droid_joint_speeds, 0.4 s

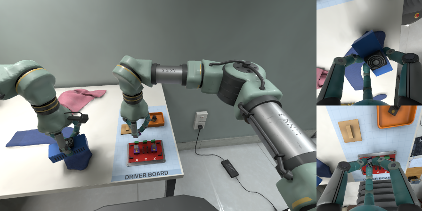R joints 94 10 -92 87 -121 107 -9, 502 18 72, 1 1 -100, -62 -79 -1, 12, tips 0 -14 146, 13 8 146, -12 7 146. L joints 114 46 -118 109 -104 89 -129, 470 246 85, 0 -1 -100, -95 -32 0, 39, tips 0 44 146, 11 -16 142, -12 -15 142. Torso joints 247. Base. Camera 111 -9 513, 76 -10 -64, -13 -99 0

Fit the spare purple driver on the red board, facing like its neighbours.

[0.12, 0.11, -0.14, 0.29, 0.18, -0.18, -1.20, 1.00, 0.000, 0.000, 0.000, 0.000, 0.000, 0.000, 0.000, 0.000, 0.000, 0.01, 0.00, 0.00, 0.00, 0.01, 0.01, -0.01, 0.83, 0.000, 0.000, 0.000, 0.000, 0.000, 0.000, 0.000, 0.000, 0.000, -0.005, 0.000, 0.000, 0.000]
